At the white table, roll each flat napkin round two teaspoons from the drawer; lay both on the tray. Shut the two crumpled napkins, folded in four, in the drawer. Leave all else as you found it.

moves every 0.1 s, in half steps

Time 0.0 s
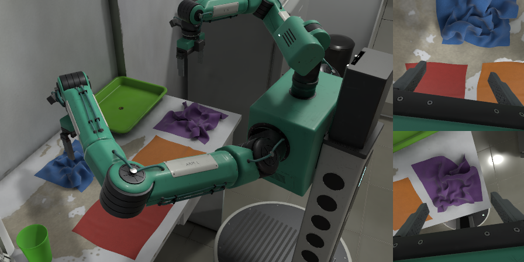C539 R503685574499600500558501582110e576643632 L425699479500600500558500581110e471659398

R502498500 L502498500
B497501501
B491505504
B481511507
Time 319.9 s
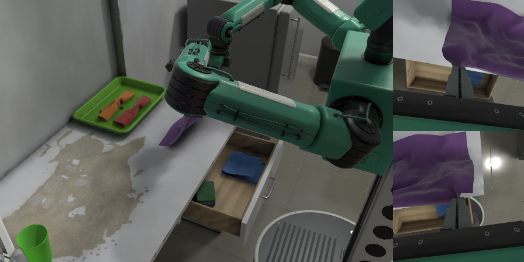C539 R528693563500600500542500591002e596626626 L509693523500600500541500591002e506616432

R500436496 L499436494e508476490
R500440496 L499440494e507480492
R500446496 L499446494e507482492
R500452496 L500452496e507484497
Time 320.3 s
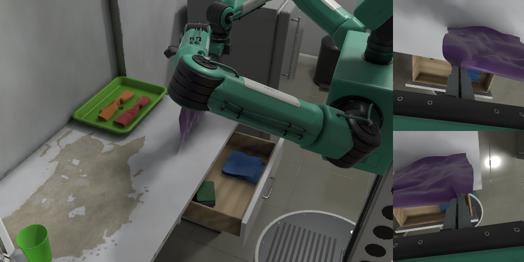C539 R528681562500600500542500591002e597620624 L509681522500600500541500591002e508611430

R500458496 L502458495e506484495
R502460495 L502462495e506486495
R504462494 L504464494e506488495
R506464495 L506464493e506488495
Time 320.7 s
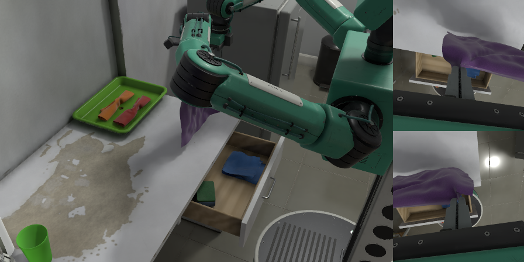C539 R528673561500600500542500591002e598616623 L509673521500600500541500591002e510607428

R508468494 L506466493
R508470494 L508468494
R507472492 L510472493
R510476493 L510476493
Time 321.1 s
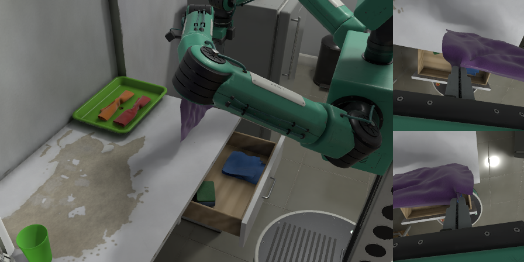C539 R529667560500600500542500591002e599614623 L511667520499600500541500591002e511605427

R510480493 L509480491
R508484494 L508484494
hold
R504496498
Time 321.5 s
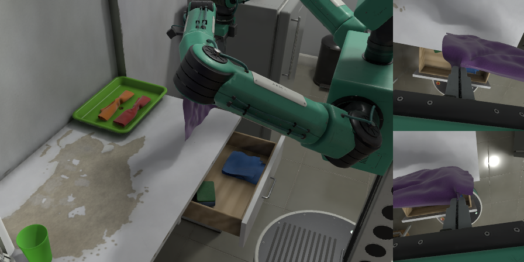C539 R530665560500600500542500591002e599612622 L512665519500600500541500591002e512603426

hold
hold
R505500497 L505498497
R516504492 L516502491
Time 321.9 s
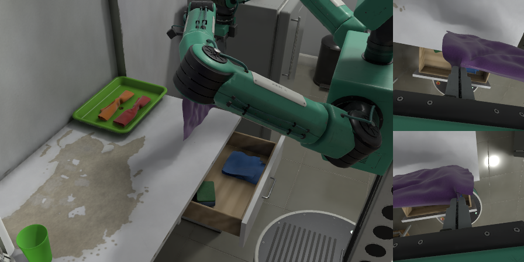C539 R531665560500600500542500591002e599612623 L512665519500600500541500591002e512603426

R525508488e508496503 L526508486
R531510486 L530510484
R529510487 L529510487
R527512487 L525512488e499500494
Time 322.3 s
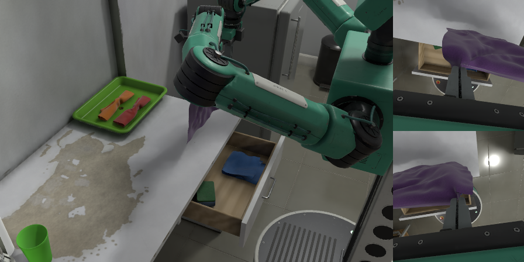C539 R536667557500600500542500591002e601612624 L518667517499600500541500591002e512603424

R524514489 L521514488e499500494
R520514491 L519514489e499502494
R516514492 L516514492e497504495
R511514495 L513514494
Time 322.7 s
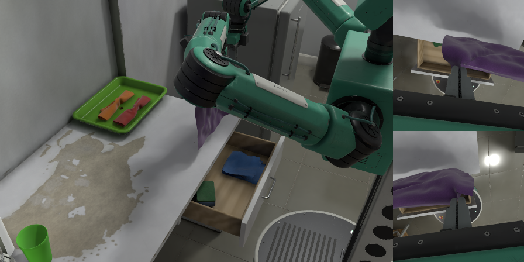C539 R540671555500600500542500591002e602613625 L522671515500600500541500591002e512603422

R507514497 L507514497
R504516498 L503516497
R500516500 L499518498
R498516501 L498518501
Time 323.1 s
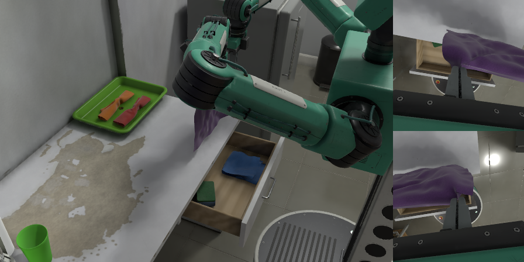C539 R540674555500600500542500591002e602614625 L522674515500600500541500591002e512605423

R496518502 L496518502
R495520503 L495518503
R495520503 L495520503
R495520503 L493520503
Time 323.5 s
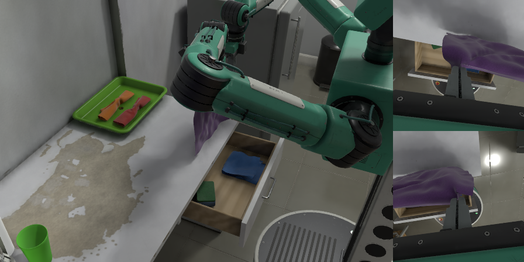C539 R539679556500600500542500591002e601617625 L520679515500600500541500591002e510607424

R493520503 L492520502
R491522504 L490522502
R487522506 L489522505
R485522507 L485522507e494512511
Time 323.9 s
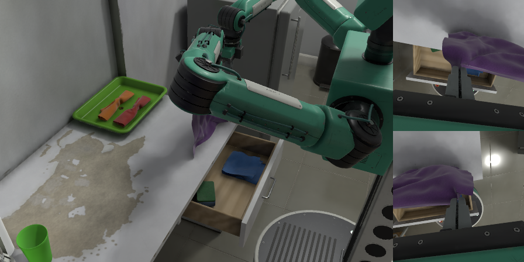C539 R536684557500600500542500591002e599619626 L518684517500600500541500591002e509610425

R484522508 L482522508e494512511
R480524509 L480524509e492516512
R476524511 L478524510e492516512
R476524511 L476524509
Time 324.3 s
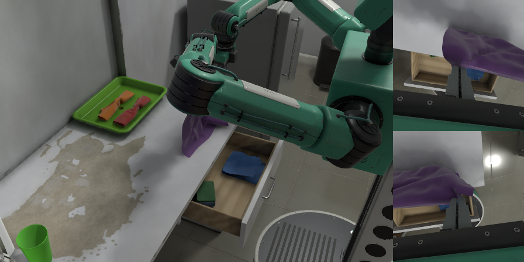C539 R532688559501600500542500591002e597622625 L514688518500600500541500591002e508612427

R477524513e487510495 L476524511
R477522513 L476524511
R476522511 L475522512
R478524510 L476522509
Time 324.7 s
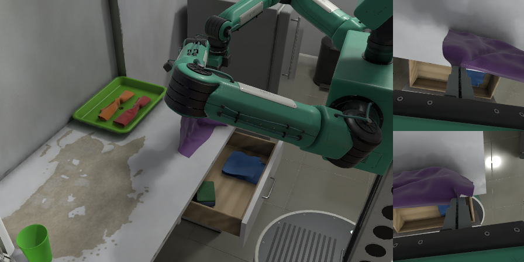C539 R526694562501600500542500591002e594625624 L507694521500600500541500591002e506616430

R478522510 L478522510
R478520510 L480522509
R480520509 L482522508500500500500
R483522510 L479520507
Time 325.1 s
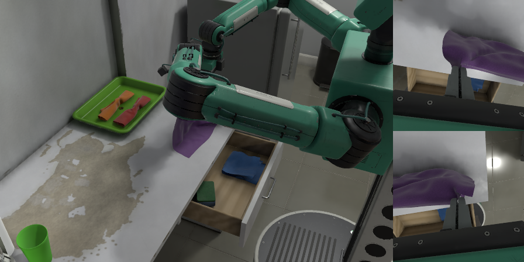C539 R521699564501600500542500591002e592628623 L503699523500600500541500591002e505620433

R483520510 L479520507
R482520508 L482520508
R482520508 L482520508
R482520508 L482518508e499510516
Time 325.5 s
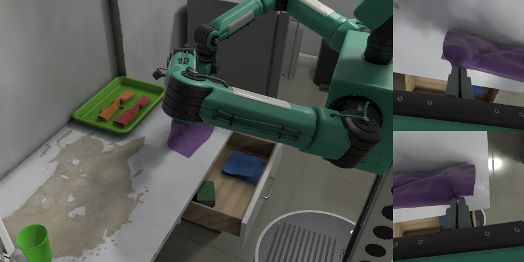C539 R518703565501600500542500591002e590631622 L499703525500600500541500591002e504623435

R482518508 L482520508
R482518508 L482518508
R483518510 L481520507
R482520508 L481518507
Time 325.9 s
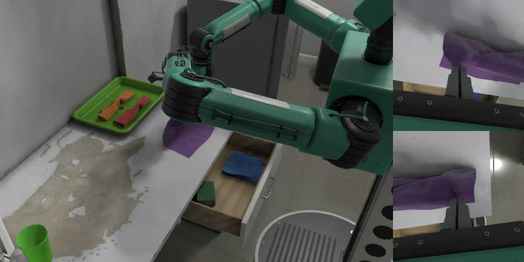C539 R513708568501600500542500591002e587634621 L494708527500600500541500591002e504625438

R482518508 L484518508
R484518508 L484516508
R486516508 L484516508
R491508504 L490510502
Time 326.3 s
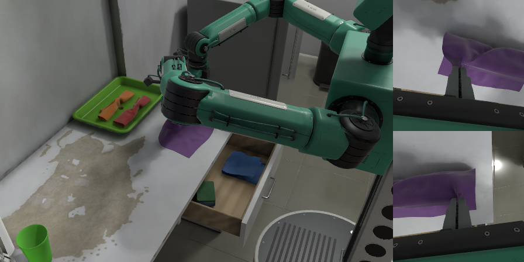C539 R509712569501600500542500591002e585636620 L491712529500600500541500591002e503629440

hold
R502498499
hold
hold
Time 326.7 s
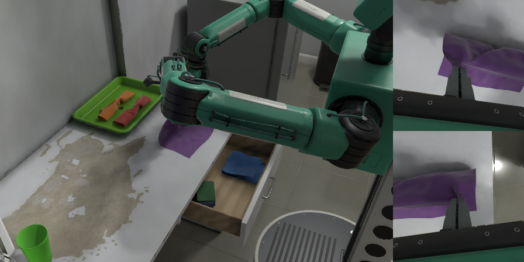C539 R509712570500600500542500591002e585637620 L490712529500600500541500591002e503629440

R502498499 L500498500
R504500498 L502500499
R512504492e500500500 L510506493
R518510487e500500500 L517510488
